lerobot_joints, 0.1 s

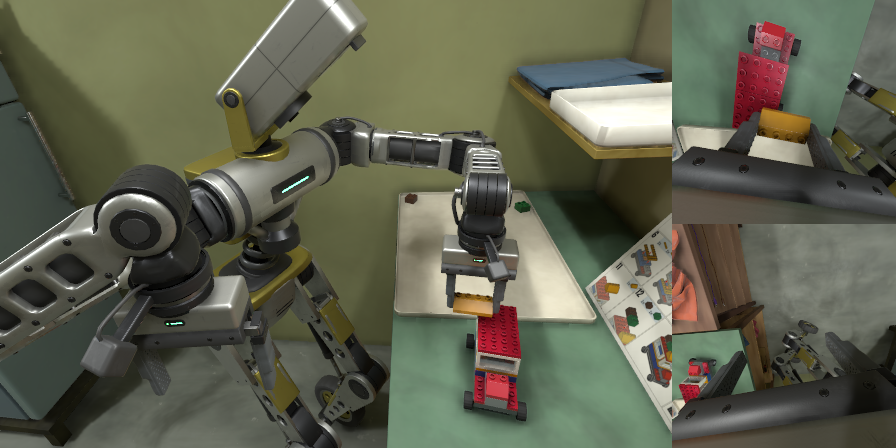R joints 118 83 -85 124 -67 115 -79, 290 -340 270, 0 0 -100, -81 -59 0, 110. L joints 83 23 -77 95 -95 101 1, 440 57 137, -1 0 -100, -94 -35 1, 62. Torso joints 349. Base. Camera 587 -455 609, -56 66 -51, 80 60 -10
{"right_j1.pos": 118.1, "right_j2.pos": 82.8, "right_j3.pos": -84.7, "right_j4.pos": 124.3, "right_j5.pos": -67.0, "right_j6.pos": 114.9, "right_j7.pos": -79.0, "right_grip.pos": 100, "left_j1.pos": 83.4, "left_j2.pos": 22.6, "left_j3.pos": -77.4, "left_j4.pos": 94.8, "left_j5.pos": -94.7, "left_j6.pos": 100.6, "left_j7.pos": 1.4, "left_grip.pos": 57, "t1.pos": 349.2, "forward.pos": 0.0, "left.pos": 0.0, "turn_left.pos": 0.0}

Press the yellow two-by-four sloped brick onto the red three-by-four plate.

{"right_j1.pos": 118.1, "right_j2.pos": 82.7, "right_j3.pos": -84.7, "right_j4.pos": 124.3, "right_j5.pos": -66.9, "right_j6.pos": 114.9, "right_j7.pos": -79.0, "right_grip.pos": 100, "left_j1.pos": 84.5, "left_j2.pos": 15.4, "left_j3.pos": -78.6, "left_j4.pos": 81.8, "left_j5.pos": -96.7, "left_j6.pos": 99.0, "left_j7.pos": -5.1, "left_grip.pos": 48, "t1.pos": 349.2, "forward.pos": 0.0, "left.pos": 0.0, "turn_left.pos": 0.0}
